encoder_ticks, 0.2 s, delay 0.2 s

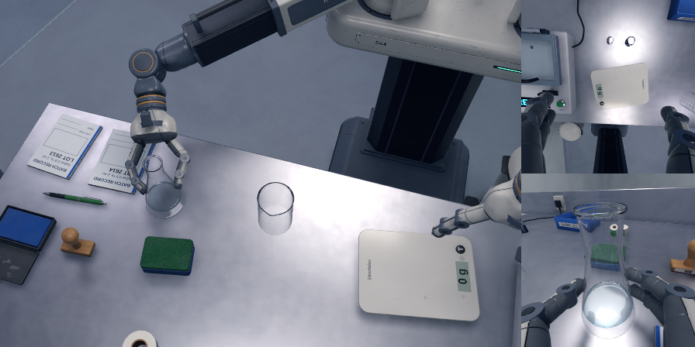R joints 52 76 154 71 -73 -9, 599 -519 67, 85 38 -37, 41 -91 0, 50, tips 0 -36 145, 12 28 147, -12 33 147. L joints -10 111 252 0 -111 100, 668 60 294, 0 0 -100, 0 -100 0, 126, tips 0 75 145, 12 -74 147, -12 -74 147. Torso joints 686. Camera 1070 -154 1017, -50 -16 -85, -29 96 -1
2643,2916,154,2858,1223,1950,50,0,-36,145,12,28,147,-12,33,147,1934,3314,252,2048,781,3186,126,0,75,145,12,-74,147,-12,-74,147,686

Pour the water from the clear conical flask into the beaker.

2616,2956,139,2883,1210,1904,36,0,-14,140,12,11,142,-12,13,143,1934,3314,252,2048,781,3186,126,0,75,145,12,-74,147,-12,-74,147,686
